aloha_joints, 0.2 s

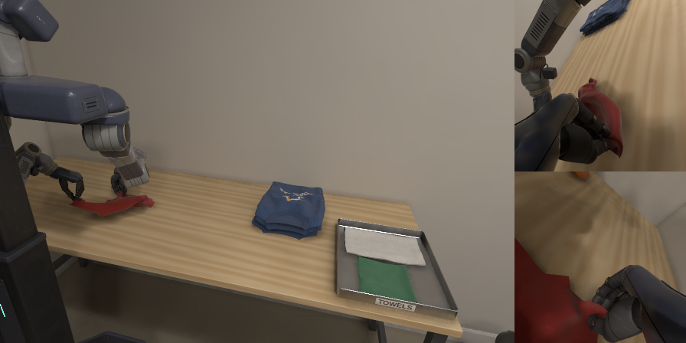R joints -22 47 -18 33 47 -58 -64, 528 139 17, 1 1 -100, 13 99 1, 15, tips 15 32 124, 21 61 125, 4 61 126, -13 61 122, -28 63 109. L joints 41 -20 -13 125 36 -98 -74, 297 168 108, 3 -6 -100, -61 79 -6, 0, tips 15 -39 125, 21 -51 126, 5 -44 124, -12 -47 122, -27 -49 110. Torso joints 681. Base. Camera -624 -799 734, 90 20 -40, 24 -97 4
[0.724, -0.347, -0.232, 2.188, 0.632, -1.705, -1.292, 0.00, 0.015, -0.039, 0.125, 0.021, -0.051, 0.126, 0.005, -0.044, 0.124, -0.012, -0.047, 0.122, -0.027, -0.049, 0.110, -0.383, 0.824, -0.312, 0.572, 0.820, -1.008, -1.119, 0.15, 0.015, 0.032, 0.124, 0.021, 0.061, 0.125, 0.004, 0.061, 0.126, -0.013, 0.061, 0.122, -0.028, 0.063, 0.109, 0.681, 0.000, 0.000, 0.000]

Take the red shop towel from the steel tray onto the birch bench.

[0.724, -0.347, -0.232, 2.188, 0.632, -1.705, -1.292, 0.00, 0.016, -0.052, 0.120, 0.021, -0.042, 0.123, 0.004, -0.044, 0.124, -0.012, -0.048, 0.122, -0.027, -0.049, 0.110, -0.376, 0.815, -0.313, 0.587, 0.818, -1.015, -1.117, 0.07, 0.015, 0.036, 0.124, 0.021, 0.056, 0.125, 0.004, 0.056, 0.125, -0.013, 0.055, 0.122, -0.028, 0.058, 0.109, 0.681, 0.000, 0.000, 0.000]
